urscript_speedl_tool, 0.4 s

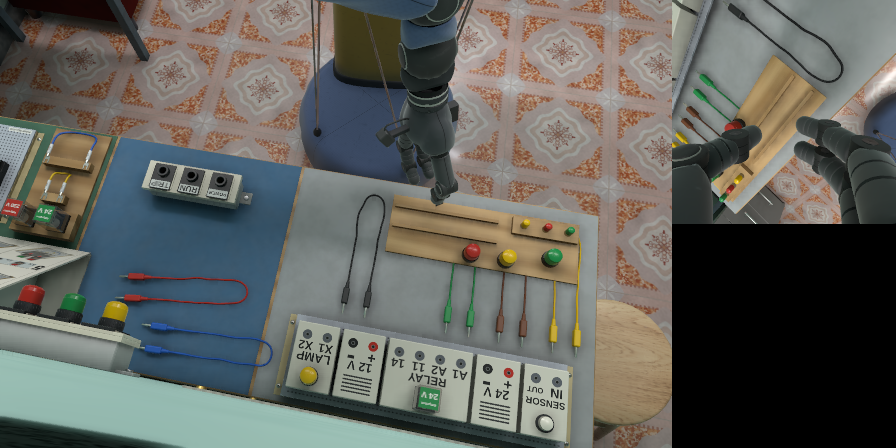R 143 842 387, 12 95 -30, -37 32 87, 36, tips 0 -36 177, 15 22 178, -15 23 178. Base. Camera 949, -2 94 34, 100 2 0

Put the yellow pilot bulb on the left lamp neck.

speedl(in_tool([-0.204, -0.090, 0.058, 0.01, -0.09, -0.32]), a=5)
rq_move(217)
set_thumb([0.000, 0.013, -0.002])
set_index([0.000, -0.011, -0.002])
set_middle([0.000, -0.011, -0.002])
set_base([0.000, 0.000, 0.000])
